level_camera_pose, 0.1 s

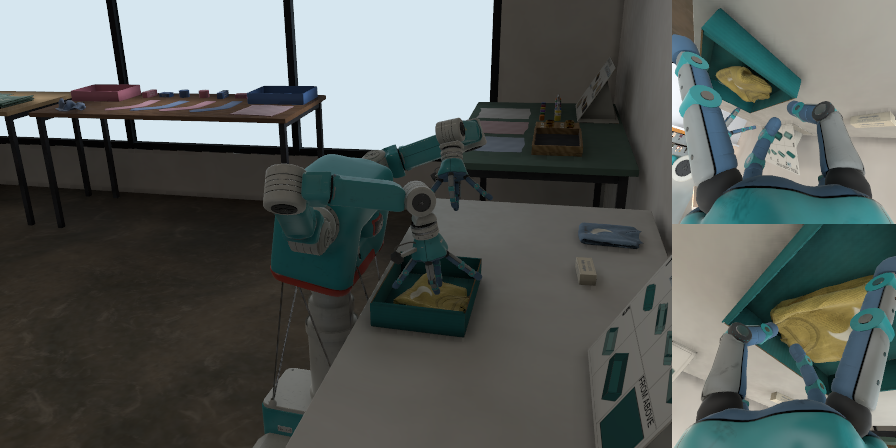R 203 688 1392, 20 98 -4, 27 -2 96, 23, tips 0 -18 123, 96 0 109, 0 18 123, -95 0 109. L 297 614 1731, -2 81 -58, 32 56 77, 15, tips 0 14 123, 94 0 110, 0 -14 123, -94 0 110. Base. Camera 781, -1 35 94, 100 4 0
R551672598520598496527498596023t500500500i500500500m500500500r500500500 L574653683498581442532556577015t500500500i500500500m500500500r500500500 B500500500

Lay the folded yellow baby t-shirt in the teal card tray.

R550671599520598497527498596023m500501500r498500498 L574654683498581442531556577015t500501500i503500497r497500497
